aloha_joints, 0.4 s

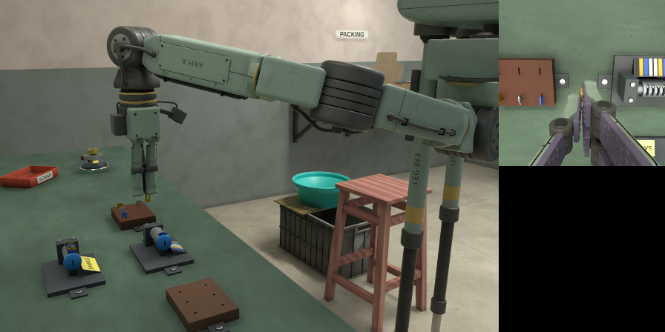R joints 7 104 85 63 80 100 127, 716 -399 916, 0 -1 -100, 32 95 0, 0. Torso joints 583. Camera 1151 274 1158, -71 -66 -25, -68 73 0
[0.116, 1.812, 1.484, 1.100, 1.393, 1.749, 2.220, 0.00, 0.583]

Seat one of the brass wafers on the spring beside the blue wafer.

[-0.063, 1.806, 1.466, 1.192, 1.388, 1.753, 2.306, 0.00, 0.583]
